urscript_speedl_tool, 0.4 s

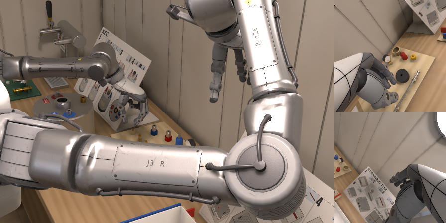R 141 442 933, 0 100 0, 68 0 73, 104, tips 9 -10 133, 25 112 135, 7 113 135, -11 113 131. L -94 811 1431, -9 100 -1, -99 -10 -7, 16, tips 16 -34 134, 26 -67 136, 6 -67 136, -11 -43 71. Base. Camera 980, 1 48 88, 100 -3 0

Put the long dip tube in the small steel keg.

speedl(in_tool([-0.001, 0.000, 0.000, 0.00, 0.00, 0.00]), a=5) # right
rq_move(0) # right
set_thumb([0.000, 0.000, 0.000]) # right
set_index([0.000, 0.000, 0.000]) # right
set_middle([0.000, 0.000, 0.000]) # right
set_ring([0.000, 0.000, 0.000]) # right
speedl(in_tool([0.015, -0.077, 0.160, -0.10, 0.09, -0.81]), a=5) # left
rq_move(212) # left
set_thumb([0.000, 0.000, 0.000]) # left
set_index([0.000, 0.000, 0.000]) # left
set_middle([0.000, 0.000, 0.000]) # left
set_ring([0.000, 0.000, 0.000]) # left
set_base([0.000, 0.000, 0.000])
